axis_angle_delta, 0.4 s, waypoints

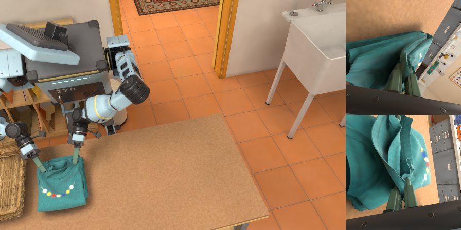R 490 -183 887, 71 37 -59, 61 8 79, 6. L 485 -46 888, 77 -32 -56, 61 8 79, 7. Base. Camera 1325 190 2048, -64 17 -75, 25 97 0

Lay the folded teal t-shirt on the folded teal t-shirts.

right position: -1.1 -0.1 -1.0; rotation: -0.18 -0.66 0.73 1.0; gripper: 0.4
left position: -1.5 0.0 -1.2; rotation: -0.18 -0.57 0.80 1.5; gripper: 0.7
base: 0.0 0.0 0.0
